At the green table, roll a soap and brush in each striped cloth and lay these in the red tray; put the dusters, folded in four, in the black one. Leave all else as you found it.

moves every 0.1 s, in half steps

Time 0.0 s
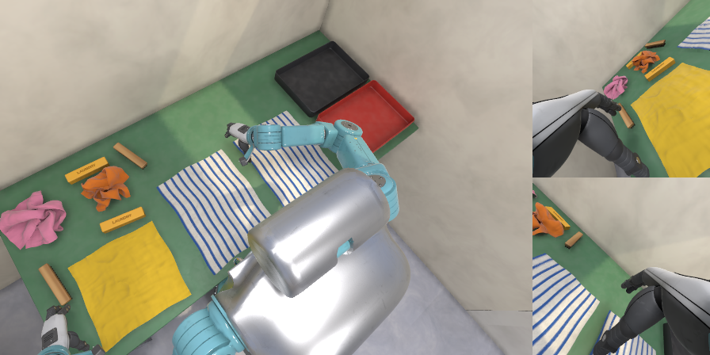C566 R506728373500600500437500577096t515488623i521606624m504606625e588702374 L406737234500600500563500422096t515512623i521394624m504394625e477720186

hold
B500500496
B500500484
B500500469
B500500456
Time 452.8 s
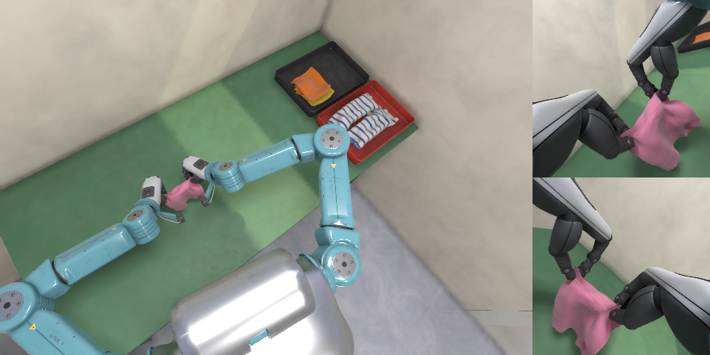C566 R469734344478598501427483566000t516536624i522550625m504551625e566672348 L449734330509597524530520407001t514472623i518456623m505457624e398688246

B510453499
B511449499
B512445500
B513441500
B514438500
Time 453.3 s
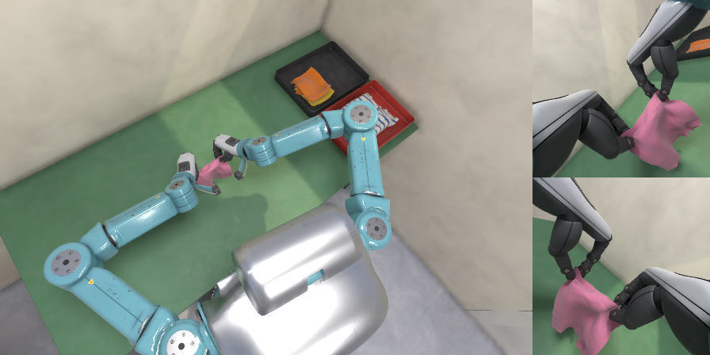C566 R493734368478598501427483566000t516536624i522550625m504551625e588672369 L473734354509597524529520407001t514472623i518456623m505457624e419688267

B514436500
B514434499
B515432499
B515430500
B515430500
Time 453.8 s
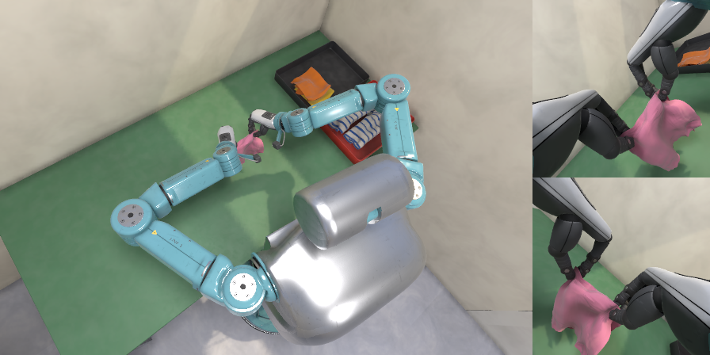C566 R521734395478598501427483566000t516536624i522550625m504551625e615672395 L501734381509597524529520407001t514472623i518456623m505457624e447688294

B515430499
B516431499
B515432500
B515434500
B514437500
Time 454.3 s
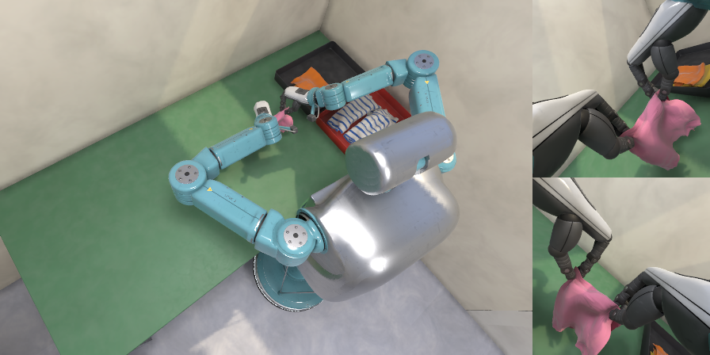C566 R549734422478598501427483567000t516536624i522550625m504551625e643672422 L530734408509597524529520406001t514472623i518456623m505457624e475688321

B513440500
B512443500
B512446499
B511450499
B510455500
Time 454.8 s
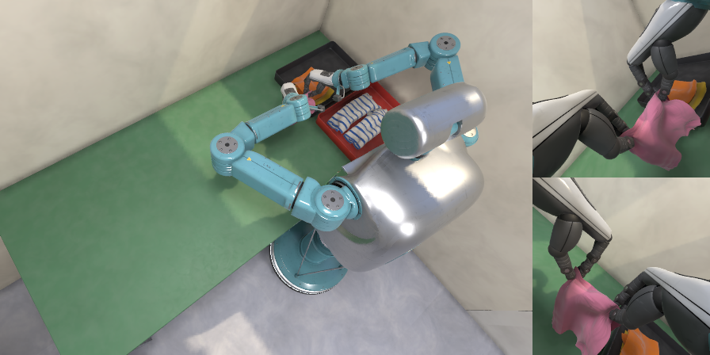C566 R572734443478598501427483567000t516536624i522550625m504551625e667672444 L552734430509597524529520406001t514472623i518456623m505457624e498688344

B509461500
B507466500
B506471500
B505477500
L499500498 B504484500
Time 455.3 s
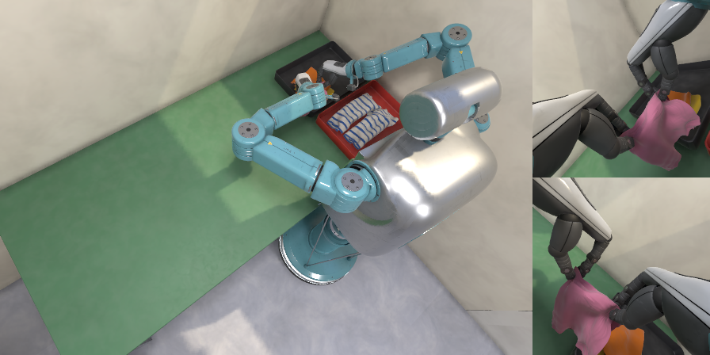C566 R584734455478598501427483567000t516536624i522550625m504551625e680672457 L564734441509597524529520406001t514472623i518456623m505457624e511688357

B502490500
hold
hold
hold
hold
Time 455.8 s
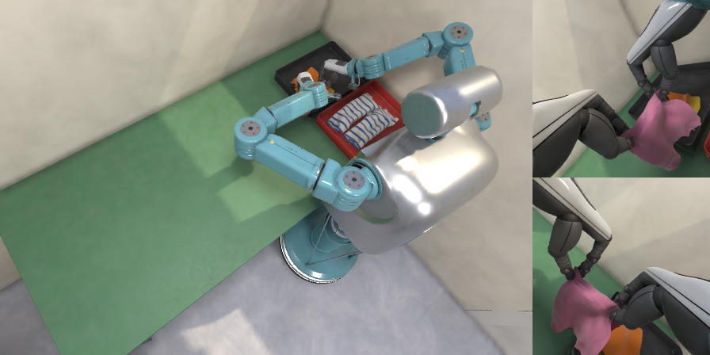C566 R585734456478598501427483567000t516536624i522550625m504551625e682672459 L565734442509597524529520406001t514472623i518456623m505457624e513688358

hold
hold
hold
hold
hold
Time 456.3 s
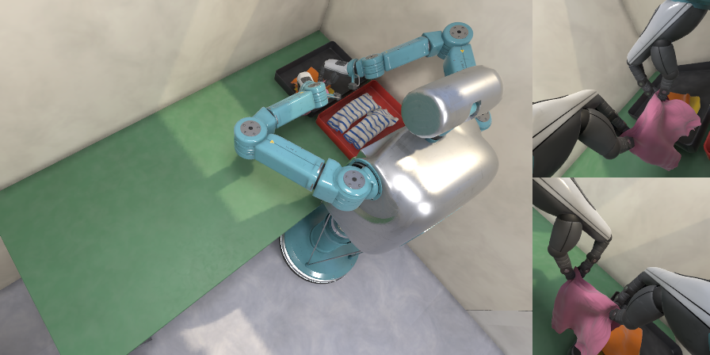C566 R585734456478598501427483567000t516536624i522550625m504551625e682672459 L565734442509597524529520406001t514472623i518456623m505457624e513688358

hold
hold
hold
hold
hold
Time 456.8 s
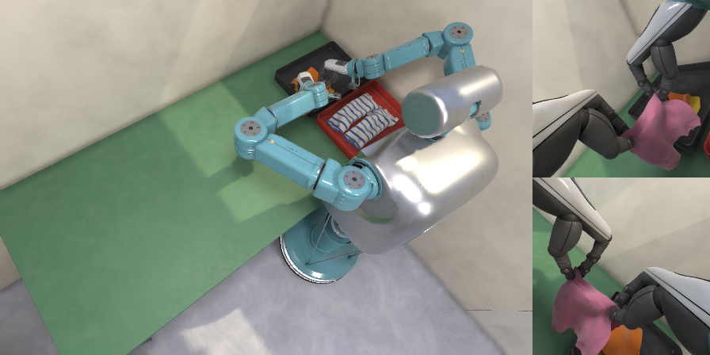C566 R585734456478598501427483567000t516536624i522550625m504551625e682672459 L565734442509597524529520406001t514472623i518456623m505457624e513688358

hold
hold
hold
R499500503 L499500503
R501498515503500501500 L501498515501500502500
R502498533504498503500 L503498530504498503500
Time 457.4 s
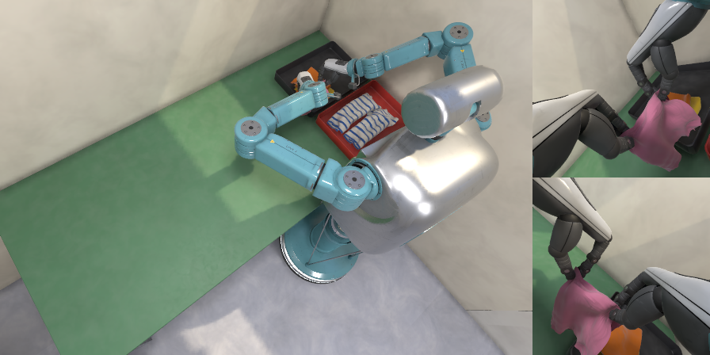C566 R585734456478598501427483567000t516536624i522550625m504551625e682672459 L565734443509597524529520406001t514472623i518456623m505457624e514688359

R502498551505498504500 L505498547506498503500
R503498560507498505500 L505498559507498505500
R503496564507496505500 L504496562508496507500
R503496564507496505500e515498499 L504494562508496507500
R504494566508498507500e511498499 L504494562507496505500
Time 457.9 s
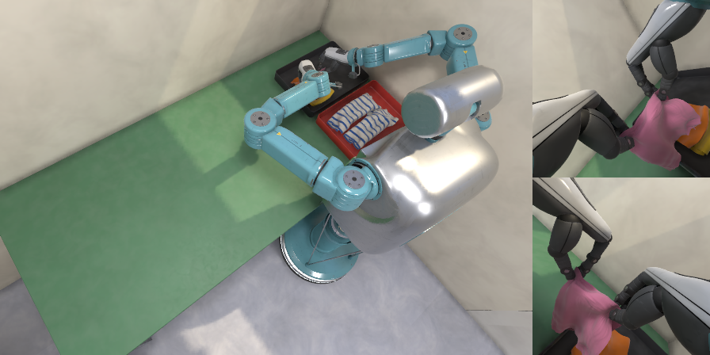C566 R585733473474596507426476563000t516536624i522550625m504551625e687673459 L566733458503595530530528409001t514472623i518456623m505457624e521690369

R504494566508498507500 L502496563507496505500
R503498564507498505500 L503498564508498507500e536500537
R501500565508498507500 L500498564510498506500e534498534
R498502564510498506500 L497500563510498506500
R497504565510500506500 L496506564511500508500
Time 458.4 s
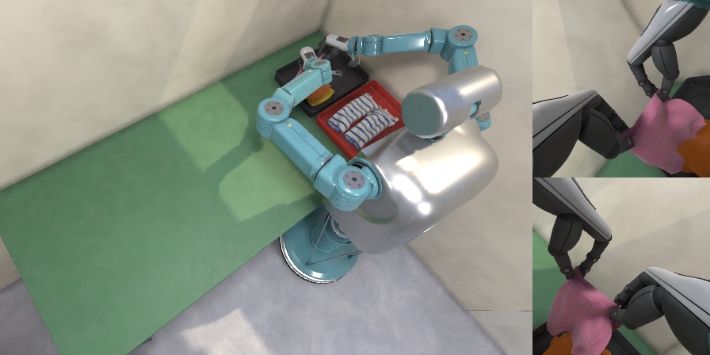C566 R586732489468594513427467560000t516536624i522550625m504551625e688674459 L566732474498593536531535412001t514472623i518456623m505457624e530690378

R494506565509500509500 L493508563511500508500
R494508565509500509500 L493508563511500508500
R494508565511500508500 L491508564511500508500
R493510563511500508500 L491510564509500509500
R493516558509500509500 L493516558509500509500e555508527
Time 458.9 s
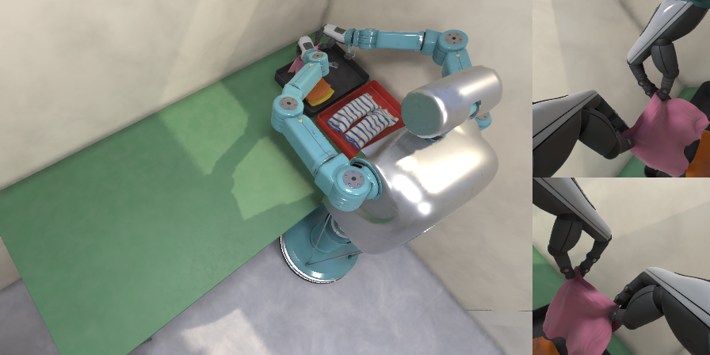C566 R583734508462590521429456556000t516536624i522550625m504551625e683680459 L564734493491589545528545415001t514472623i518456623m505457624e542693386

R496522552508500507500 L495524550510500506500
R499528539506500503500 L495530537506500503500
R498528526504502503500 L497530524504500503500
R499518512 L498518513
hold
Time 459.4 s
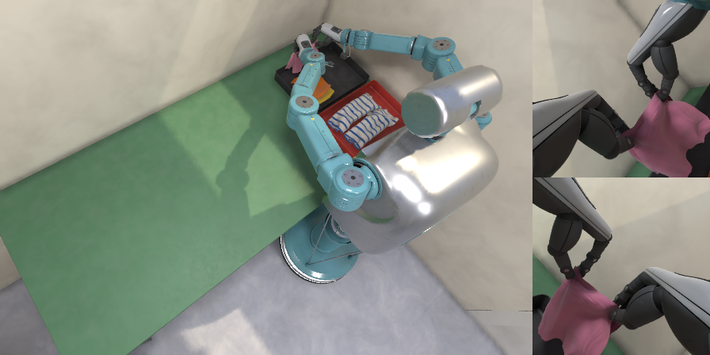C566 R582740517458587525431452554000t516536624i522550625m504551625e679688459 L563740502488587549527550418001t514472623i518456623m505457624e554697390

R501500502
hold
hold
hold
hold
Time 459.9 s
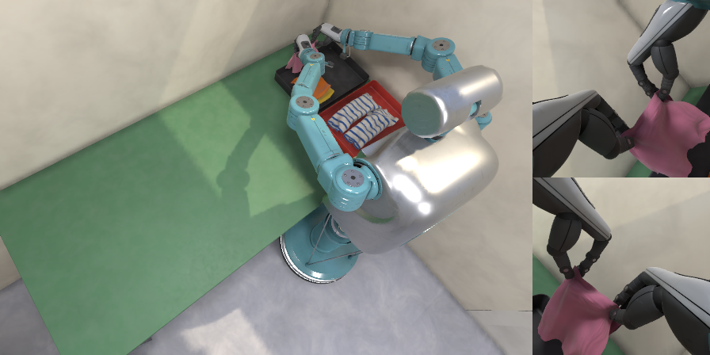C566 R582741518458587526431451554000t516536624i522550625m504551625e679688459 L563740502488586549526550418001t514472623i518456623m505457624e554697390

hold
hold
hold
hold
hold
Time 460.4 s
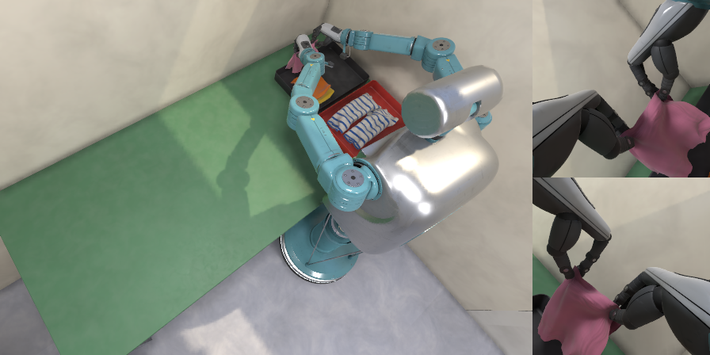C566 R583740518458587526431451554000t516536624i522550625m504551625e679688459 L563740502488586549527550418001t514472623i518456623m505457624e554697390

hold
hold
hold
hold
hold
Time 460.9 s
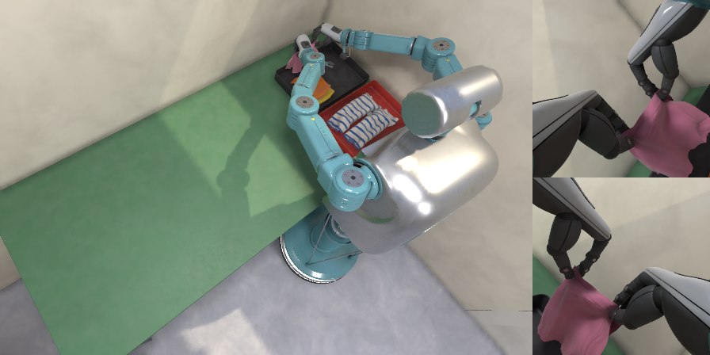C566 R583740518458587526431451554000t516536624i522550625m504551625e679688459 L563740502488586549527550418001t514472623i518456623m505457624e554697390

hold
R499510498 L497512499
R496524497 L496524497
R494536497 L495536496
R494540494 L494540494
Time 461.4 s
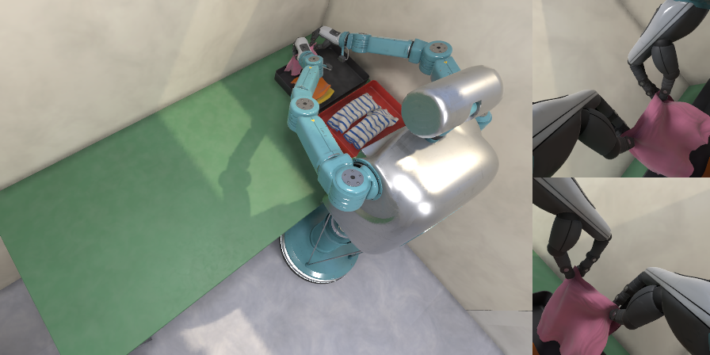C566 R582744517458587526431451554000t516536624i522550625m504551625e678692458 L563744502488586549527550418001t514472623i518456623m505457624e555700390

R500538491 L499538489
R506532486 L505534484
R515524478 L514524476
R522518470499500498500 L522518470499500498500
R528514467 L526514468497500499500
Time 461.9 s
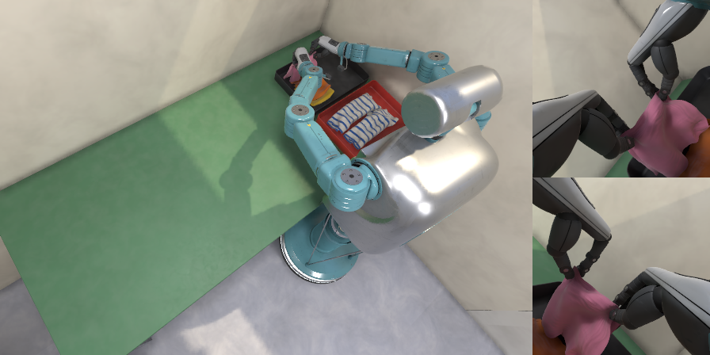C566 R584753512459588525431452554000t516536624i522550625m504551625e682700456 L565753497488586549527550418001t514472623i518456623m505457624e552705387

R528512467497500499500 L526514468497500499500
R528514467496500497500e537500496 L528514467496500497500
R526514468496498497500 L526514468495500496500
R526514468496498497500 L528516467495500496500
R529516469495500496500 L526516468495500496500
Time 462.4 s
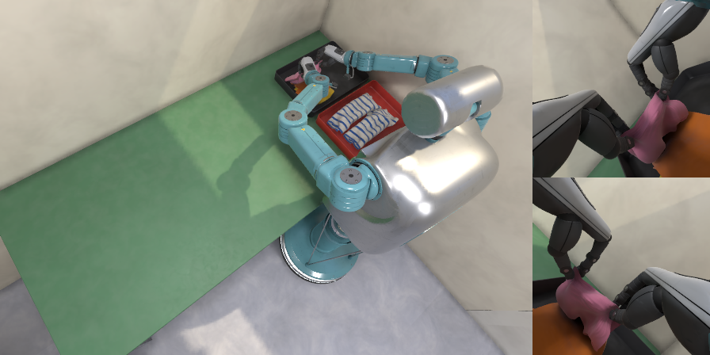C566 R592756503460589523430455555000t516536624i522550625m504551625e692702455 L572757488490588546528547416001t514472623i518456623m505457624e548709383

R527520470493500495500 L524518469494502497500
R523522472493500495500 L523522472494502497500
R522526474493500495500 L522528472493500495500
R521530475493500495500 L521530475493500495500
R519532476493500495500 L519530476493500495500
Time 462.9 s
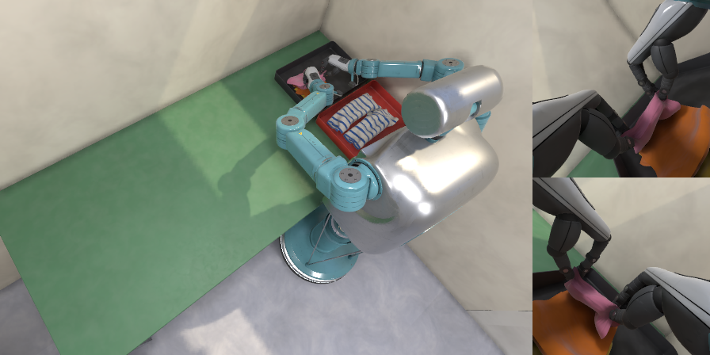C566 R598763495465592517428461558000t516536624i522550625m504551625e698703453 L579763480494591541529541414001t514472623i518456623m505457624e547713381

R520532478492500493500 L519532476492500493500
R520534478492500493500 L517532477492500493500
R516534480492500493500 L516534480492500493500
R514530483493500495500 L514530483493500495500
R509522488495500496500 L511522487494500497500
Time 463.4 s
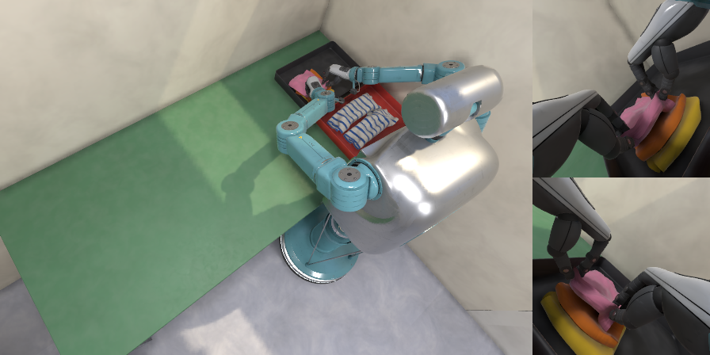C566 R603772490470595511426470561000t516536624i522550625m504551625e699704452 L584772475500594535532533411001t514472623i518456623m505457624e548717379

R505512493 L505512493496500497500
R503504496499500498500
hold
R501500502
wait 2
R503500496 L502500495
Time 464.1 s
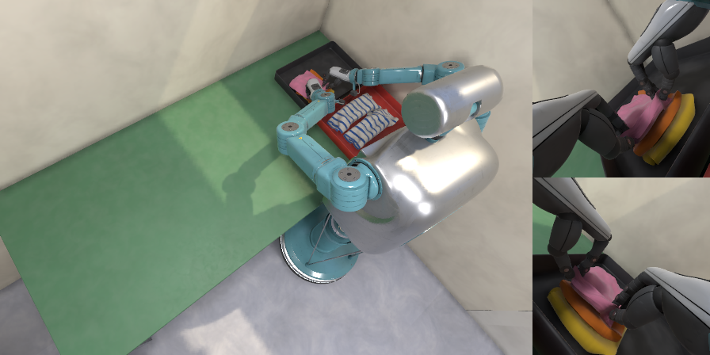C566 R604773489471595510426471561000t516536624i522550625m504551625e700705452 L584773474501594533532531411001t514472623i518456623m505457624e549718379

R505500493497500499500 L504500491497500499500
R507500492 L503500489
R506498494499500498500 L502500492
R505500497499500498500 L502500495499500498500
L501500497
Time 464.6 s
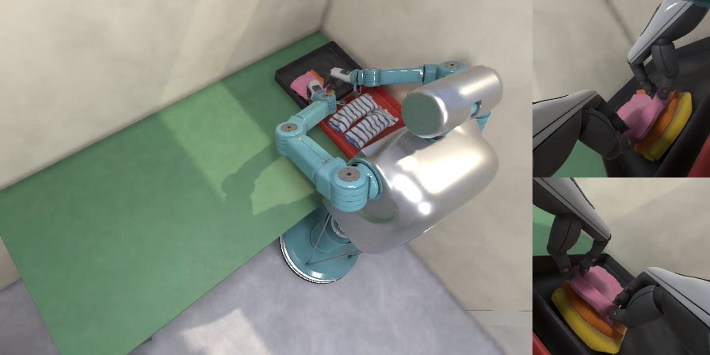C566 R605773487472596508426473561000t516536624i522550625m504551625e701704452 L585773472501595532532530410001t514472623i518456623m505457624e548718378

hold
hold
Rt501513496i498491497m501498499 Lt502489498i501506498m500499500
Rt500501498i499504500m500508500 Lt502497500i502493502m499487502
Rt499488500i500518500m500515500 Lt501505500i502476503m499473503
Rt500483500i500523499m500518500 Lt501509500i502473502m499472501
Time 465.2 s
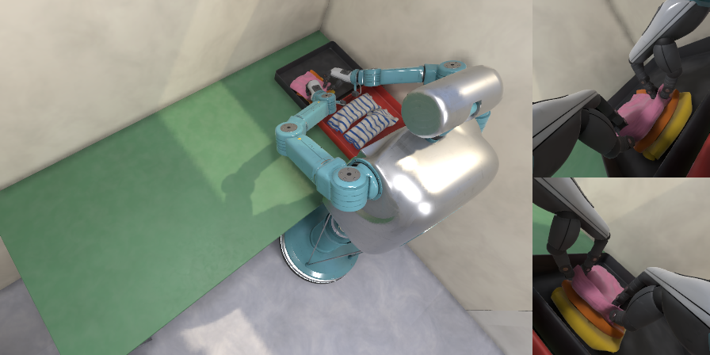C566 R605773487472596508426473561005t515535623i521554627m504557625e701704452 L585773471502595532533529410009t515471624i520450626m504446625e548718378

Rt500483501i500522499m500517501 Lt500510501i502475500
Rt500491501i500512499 Lt500506501i501486499m500491499
Rt500497500
Rm500502500 Li500499500
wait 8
R499498498
